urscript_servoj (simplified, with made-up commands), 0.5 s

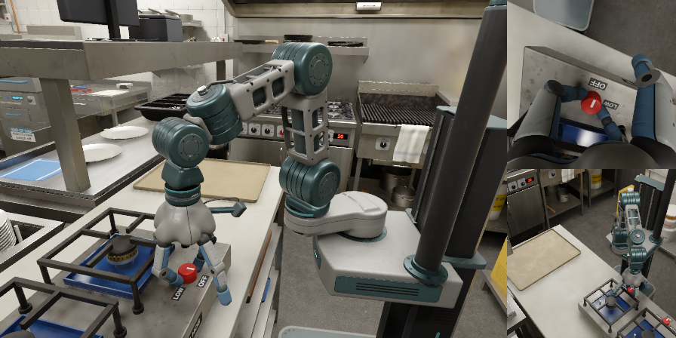R joints -25 -22 6 112 0 61 -14, 441 311 990, 2 1 -100, 50 86 2, 26, tips 0 -23 154, 97 0 156, 0 22 155, -98 0 156. Torso joints 583. Base. Camera 268 750 1400, 10 -92 -39, -99 -12 2
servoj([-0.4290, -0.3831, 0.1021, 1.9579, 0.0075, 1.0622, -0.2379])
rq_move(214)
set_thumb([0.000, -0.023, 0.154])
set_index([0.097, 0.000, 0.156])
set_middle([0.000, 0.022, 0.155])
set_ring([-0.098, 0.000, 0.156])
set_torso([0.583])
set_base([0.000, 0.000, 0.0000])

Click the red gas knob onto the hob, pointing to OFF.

servoj([-0.4303, -0.3805, 0.1111, 1.9498, 0.0045, 1.0797, -0.2379])
rq_move(238)
set_thumb([0.000, 0.012, 0.132])
set_middle([0.000, -0.027, 0.114])
set_torso([0.582])
set_base([0.000, 0.000, 0.0004])
